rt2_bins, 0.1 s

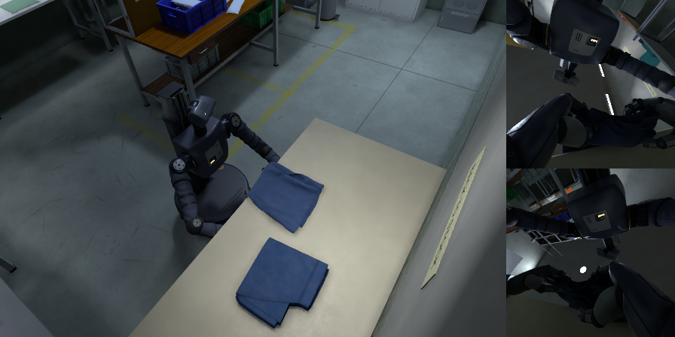R 479 -60 670, 16 82 55, -96 0 27, 50, tips 15 17 124, 21 81 126, 4 83 125, -12 81 122, -28 82 109. L 464 38 699, 20 -82 54, 94 0 -34, 0, tips 17 -45 122, 21 -61 126, 4 -59 125, -13 -54 122, -28 -56 109. Base. Camera 1153 -858 2147, -42 48 -77, 80 59 -7

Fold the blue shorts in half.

0 128 128 128 128 128 128 117 128 121 128 128 128 128 128 126 128 128 129 128 128 130 128 128 128 128 128 128 128 255 128 128 128 128 128 128 128 128 128 128 128 128 128 128 128 128 128 128
